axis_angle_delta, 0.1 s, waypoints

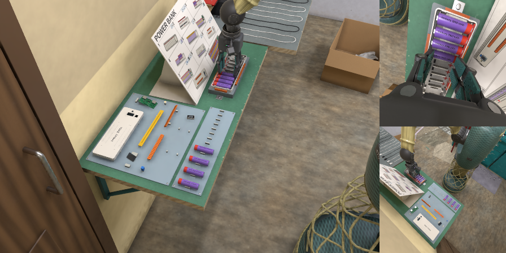R 627 -435 53, 0 1 -100, 96 -28 0, 48. Camera 650 665 926, 8 -67 -74, -100 -9 -3

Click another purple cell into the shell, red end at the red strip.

position: 0.0 0.0 -1.0; rotation: -0.93 -0.36 0.04 0.7; gripper: 4.8
